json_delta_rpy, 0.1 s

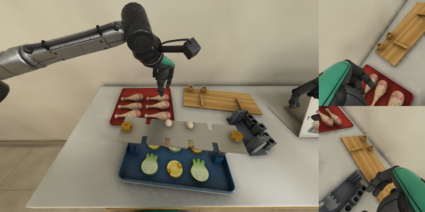R 386 -416 210, -1 0 -100, 94 33 -1, 35, tips 15 22 124, 23 72 125, 6 71 125, -10 40 66, -21 39 60. L 496 -19 205, 0 0 -100, -90 44 0, 23, tips 15 -21 124, 15 -73 126, 6 -44 74, -10 -40 66, -21 -39 60. Base. Head 0 34. Camera 159 0 443, 72 0 -69, 0 -100 0

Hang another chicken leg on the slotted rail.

{"left": {"position": {"x": 19.5, "y": 9.9, "z": -4.7}, "rotation": {"roll": 0.0, "pitch": 0.2, "yaw": 2.5}}}
